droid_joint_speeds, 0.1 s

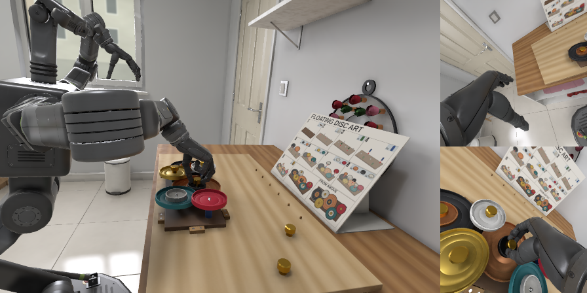R joints 123 68 -114 135 61 -79 86, 422 -267 73, -1 1 -100, 96 -27 -1, 18, tips 16 30 124, 25 63 126, 6 63 125, -10 43 56, -22 41 51. L joints 149 65 -74 124 -66 110 -115, 280 249 348, 0 0 -100, -100 0 0, 96, tips 15 12 123, 21 -106 124, 4 -106 125, -13 -107 122, -28 -104 102. Torso joints 219. Base. Camera 158 -883 372, 46 84 -27, 89 -46 7

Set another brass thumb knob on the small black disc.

[-0.24, -0.75, 0.22, -0.36, 0.59, -1.13, 1.94, 0.97, 0.000, 0.000, 0.000, 0.000, 0.000, 0.000, 0.000, 0.000, 0.000, 0.000, 0.000, 0.000, 0.000, 0.000, 0.000, 0.00, 0.00, 0.00, 0.01, 0.00, 0.00, 0.01, 0.00, 0.000, 0.000, 0.000, 0.000, 0.000, 0.000, 0.000, 0.000, 0.000, 0.000, 0.000, 0.000, 0.000, 0.000, 0.000, 0.002, 0.000, 0.000, 0.00]
